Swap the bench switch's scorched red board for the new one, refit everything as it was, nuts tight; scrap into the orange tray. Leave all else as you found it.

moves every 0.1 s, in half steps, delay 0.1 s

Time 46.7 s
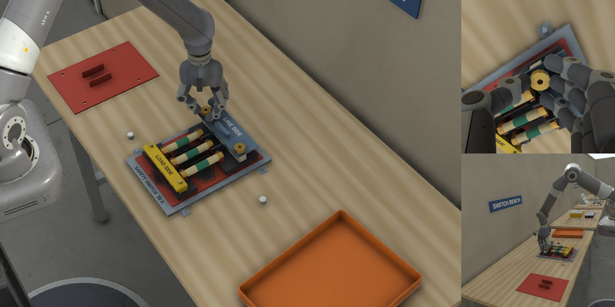C549 R468835588500600500596500529024t500478675i530516677m500525679r470514677e408692563

R503500499499388502500
R503500499502388501500
R503500499502388501500e532492467
R502500501500388500500
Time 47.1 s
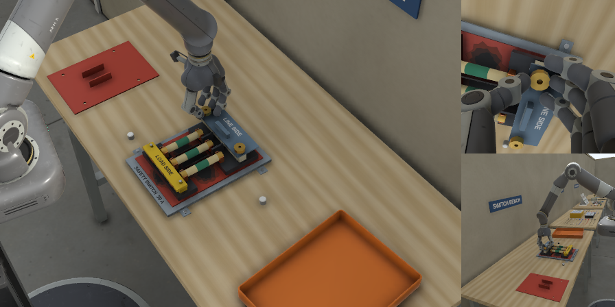C549 R469835588500600500539500592024t500478675i530516677m500525679r470514677e416689554

R502500501500388500500t500508498m500490497
R502500501499386502500
R502500501499386502500
R501500503500388500500
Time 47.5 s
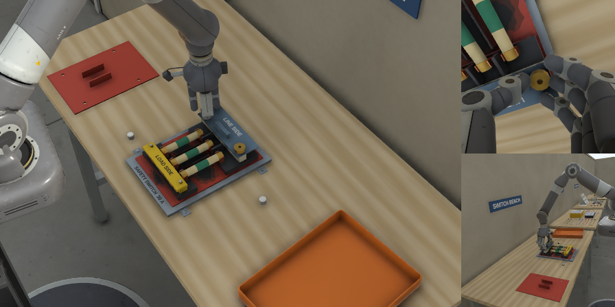C549 R469835588500600500455500589024t500478675i530516677m500525679r470514677e424688547

R501500503500388500500
R501500503500388500500
R499500502500388500500e526504473
R499500502500392500500t500506498m500492498
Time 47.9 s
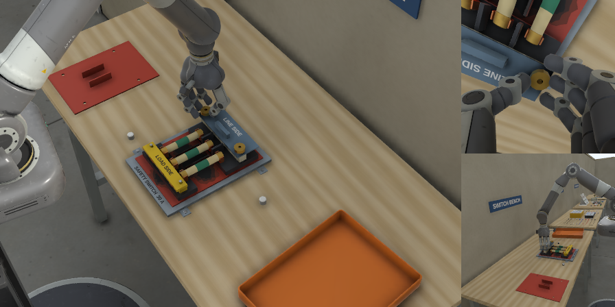C549 R470835588500600500406500533024t500478675i530516677m500525679r470514677e430689540

R499500502500432500500t500502499m500497499
R500498500500482500500t500499500i500501500m500501500r500501500
R498496499500540500500t500498500i500502500m500502500r500502500
R499494497500588500500t500496500i500504500m500503500r500504500
